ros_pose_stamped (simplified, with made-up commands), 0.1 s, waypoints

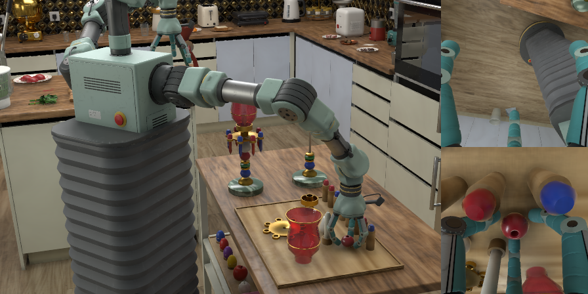R 182 -681 29, 0 0 -100, -98 -19 0, 43, tips 0 -30 147, 26 15 147, -26 14 146. L 432 135 449, 0 0 -100, 0 -100 0, 142, tips 0 82 147, 71 -41 147, -71 -41 147. Base. Camera -1266 -1237 883, 77 53 -34, 55 -83 -4
right_pose: {position: {x: 0.1816, y: -0.6815, z: 0.0293}, orientation: {x: -0.770, y: 0.638, z: 0.000, w: 0.001}}
right_gripper: {position: 0.0431}
right_thumb: {thumb_x: 0.0000, thumb_y: -0.0295, thumb_z: 0.1466}
right_index: {index_x: 0.0256, index_y: 0.0147, index_z: 0.1466}
right_middle: {middle_x: -0.0258, middle_y: 0.0145, middle_z: 0.1465}
left_pose: {position: {x: 0.4319, y: 0.1352, z: 0.4485}, orientation: {x: -1.000, y: -0.001, z: 0.001, w: 0.001}}
left_gripper: {position: 0.1421}
left_thumb: {thumb_x: 0.0000, thumb_y: 0.0820, thumb_z: 0.1466}
left_index: {index_x: 0.0711, index_y: -0.0410, index_z: 0.1465}
left_middle: {middle_x: -0.0711, middle_y: -0.0410, middle_z: 0.1465}
base: {forward: 0.0000, left: 0.0000, turn_left: 0.000}

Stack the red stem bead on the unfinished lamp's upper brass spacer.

right_pose: {position: {x: 0.1816, y: -0.6815, z: 0.0293}, orientation: {x: -0.770, y: 0.637, z: 0.000, w: 0.000}}
right_gripper: {position: 0.0326}
right_thumb: {thumb_x: 0.0000, thumb_y: -0.0215, thumb_z: 0.1466}
right_index: {index_x: 0.0186, index_y: 0.0107, index_z: 0.1466}
right_middle: {middle_x: -0.0188, middle_y: 0.0105, middle_z: 0.1465}
left_pose: {position: {x: 0.4319, y: 0.1354, z: 0.4483}, orientation: {x: -1.000, y: -0.001, z: 0.001, w: 0.000}}
base: {forward: 0.0002, left: 0.0001, turn_left: 0.000}
